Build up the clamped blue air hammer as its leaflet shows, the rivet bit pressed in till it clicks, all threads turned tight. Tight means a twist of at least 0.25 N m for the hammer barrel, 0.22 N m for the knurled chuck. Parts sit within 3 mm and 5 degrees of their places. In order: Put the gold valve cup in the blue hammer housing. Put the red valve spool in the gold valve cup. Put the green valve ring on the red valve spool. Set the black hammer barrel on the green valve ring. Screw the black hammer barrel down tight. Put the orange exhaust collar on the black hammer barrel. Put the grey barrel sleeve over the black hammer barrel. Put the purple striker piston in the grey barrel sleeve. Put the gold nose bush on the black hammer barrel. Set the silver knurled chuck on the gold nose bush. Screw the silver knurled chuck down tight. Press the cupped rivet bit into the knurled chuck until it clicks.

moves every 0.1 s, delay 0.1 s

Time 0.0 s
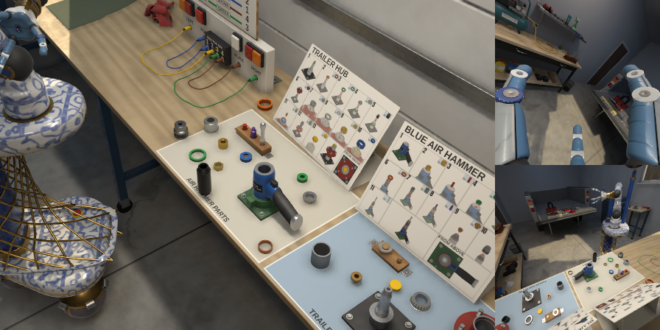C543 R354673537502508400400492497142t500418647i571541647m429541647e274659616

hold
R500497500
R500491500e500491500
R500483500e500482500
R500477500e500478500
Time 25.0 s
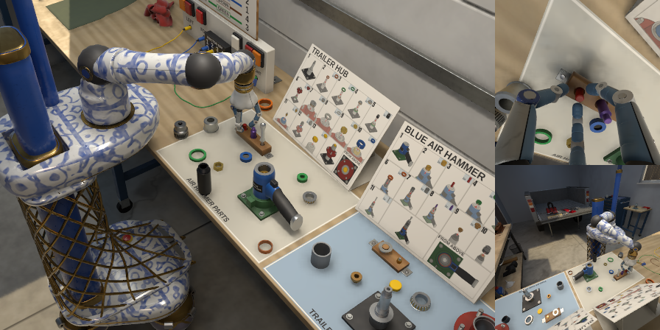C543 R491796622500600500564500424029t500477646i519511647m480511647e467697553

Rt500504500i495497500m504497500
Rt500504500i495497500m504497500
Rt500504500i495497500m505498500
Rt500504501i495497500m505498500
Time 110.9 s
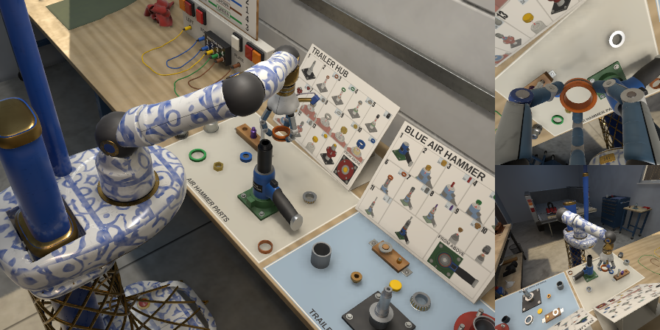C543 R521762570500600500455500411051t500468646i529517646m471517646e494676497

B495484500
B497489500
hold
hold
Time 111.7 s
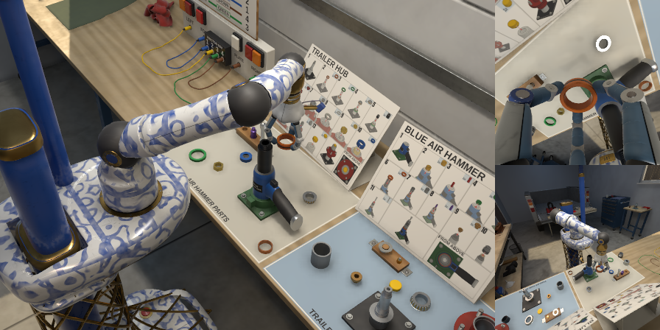C543 R524762563500600500455500411051t500468646i529517646m471517646e497676489

R497488498
R495476495500501500500
R492465492500502500500
R489458490500502500500
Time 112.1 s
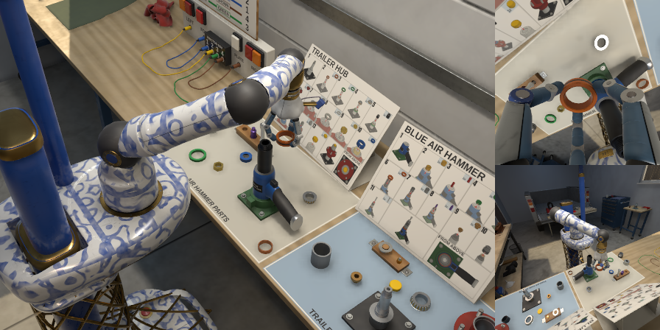C543 R523757562500600500454500411051t500468646i529517646m471517646e495673488

R484458485500503500500
R479463480500503500500
R474478475500503501500e477482474
R470493472500504501500e477487472
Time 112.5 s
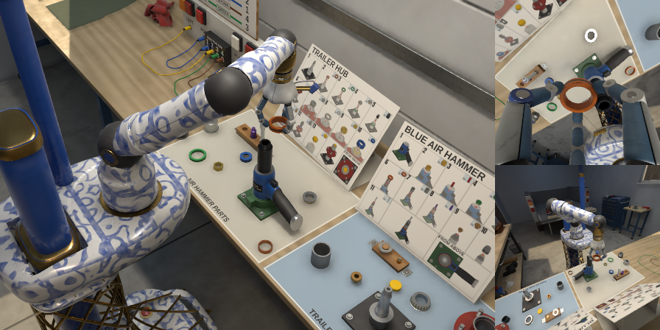C543 R516739555501600500451501413051t500468646i529517646m471517646e485661481

R474500475500504501500e480490477
R480500482499503501500e485493484
R490500491
R497500497
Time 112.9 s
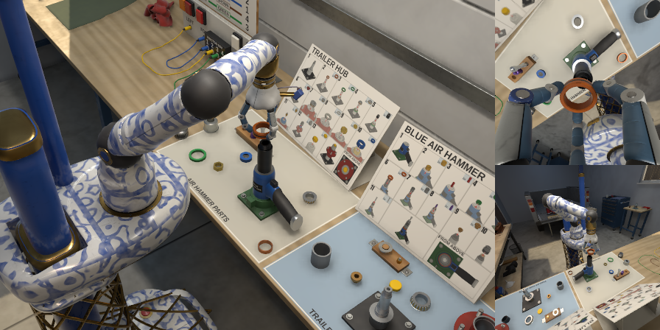C543 R505738545501600500446501416051t500468646i529517646m471517646e476656470

hold
hold
hold
hold
hold
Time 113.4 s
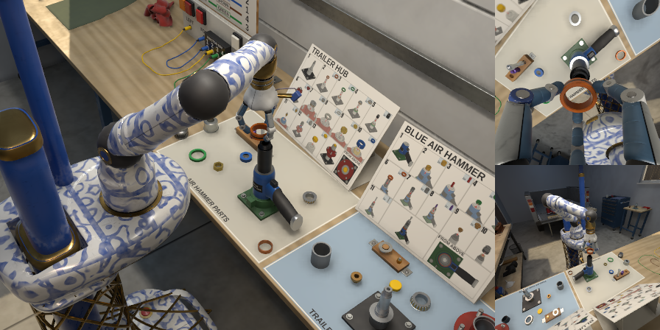C543 R504738544500600500446500416051t500468646i529517646m471517646e476656470

R500501500
R502503499
R503504499
R502504499501500500500
R502504499
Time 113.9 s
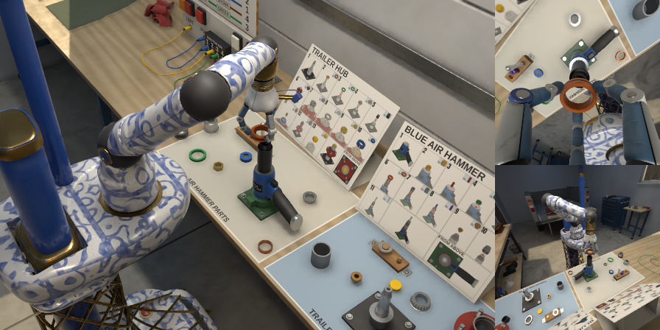C543 R505739544500600500446500416051t500468646i529517646m471517646e476657470

R503505499
R503505499
R502504499
R502504499
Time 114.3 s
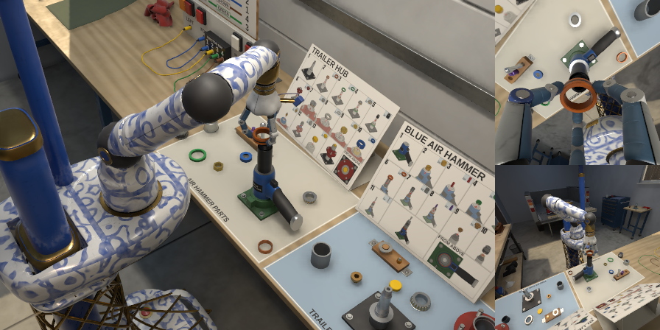C543 R506741543500600501446500416051t500468646i529517646m471517646e477658469

R503505499
R503505499501500500500
R502504499
R501504499
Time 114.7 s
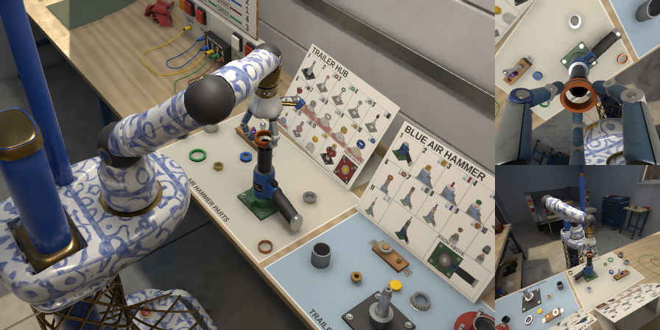C543 R507744543500600501446501416051t500468646i529517646m471517646e478659469

R500505500t500511497m518493494
R500505500
R500505500
R500505500
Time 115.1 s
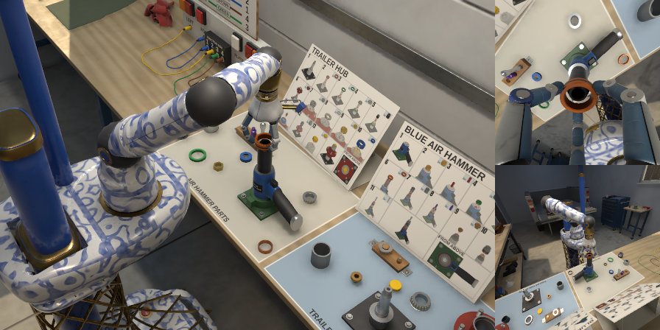C543 R507746543500600501446501416051t500469646i530517646m471518646e479660469

R500506500
R500506500
R500505501
R500504500
